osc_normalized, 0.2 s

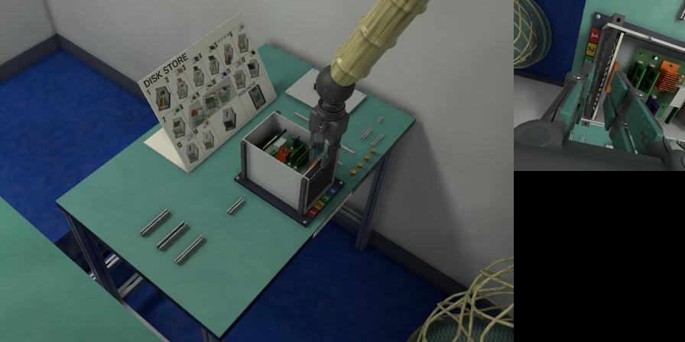R 622 -266 191, 2 1 -100, 83 -56 1, 24. Base. Camera 699 627 1187, 6 -63 -77, -99 -10 0

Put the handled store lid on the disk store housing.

[-0.006, -0.167, 0.108, -0.006, -0.002, -0.148, 0.29, 0.000, 0.000, 0.000]
